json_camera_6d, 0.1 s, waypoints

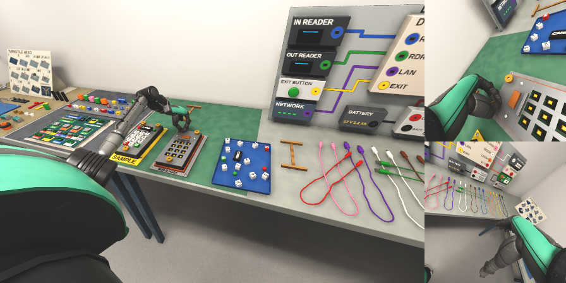R 482 150 23, 2 77 64, 79 -40 46, 96, tips 15 -12 123, 21 106 124, 4 106 125, -13 107 122, -28 104 102. L -133 -54 786, 4 77 64, -75 44 -49, 0, tips 20 -44 121, 22 -53 123, 7 -59 125, -11 -43 56, -22 -42 51. Base. Camera 506, -3 -77 -64
{"right": {"position": [0.482, 0.150, 0.023], "rotation": [-0.611, -0.496, 0.617, 0.792, -0.400, 0.462], "gripper": 0.096, "thumb": [0.015, -0.012, 0.123], "index": [0.021, 0.106, 0.124], "middle": [0.004, 0.106, 0.125], "ring": [-0.013, 0.107, 0.122], "little": [-0.028, 0.104, 0.102]}, "left": {"position": [-0.133, -0.054, 0.786], "rotation": [0.656, 0.459, -0.600, -0.754, 0.443, -0.486], "gripper": 0.000, "thumb": [0.020, -0.044, 0.121], "index": [0.022, -0.053, 0.123], "middle": [0.007, -0.059, 0.125], "ring": [-0.011, -0.043, 0.056], "little": [-0.022, -0.042, 0.051]}, "base": [0.000, 0.000, 0.000]}

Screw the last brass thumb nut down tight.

{"right": {"position": [0.481, 0.148, 0.024], "rotation": [-0.614, -0.488, 0.621, 0.789, -0.400, 0.466], "gripper": 0.096, "thumb": [0.015, -0.012, 0.123], "index": [0.021, 0.106, 0.124], "middle": [0.004, 0.106, 0.125], "ring": [-0.013, 0.107, 0.122], "little": [-0.028, 0.104, 0.102]}, "left": {"position": [-0.140, -0.056, 0.789], "rotation": [0.669, 0.459, -0.584, -0.742, 0.450, -0.497], "gripper": 0.000, "thumb": [0.018, -0.061, 0.113], "index": [0.021, -0.046, 0.120], "middle": [0.006, -0.046, 0.119], "ring": [-0.011, -0.043, 0.055], "little": [-0.022, -0.042, 0.051]}, "base": [0.000, 0.001, 0.001]}
